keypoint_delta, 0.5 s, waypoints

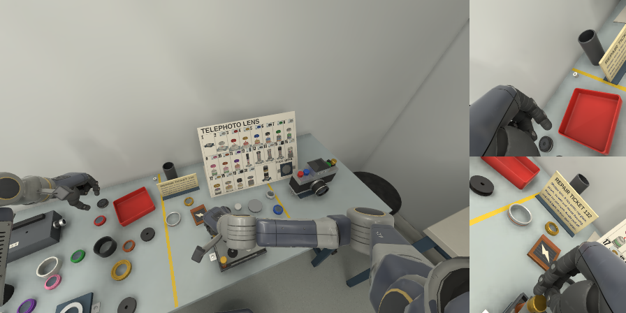R -65 626 265, -1 100 1, -60 -1 80, 0, tips 9 54 117, 24 53 125, 7 58 127, -10 43 56, -22 41 51. L -443 511 319, 1 100 0, -6 0 -100, 21, tips 15 -22 125, 15 -72 126, 6 -44 74, -10 -40 66, -21 -39 60. Base. Camera 702, 0 71 70, 100 0 0

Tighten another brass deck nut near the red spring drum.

R503502494500500493501500504t509518490i495481492m497477488r500500500l501499501 L501499498499500496500500505t500500500i500500500m500500500r500500500l500500500 B500500500
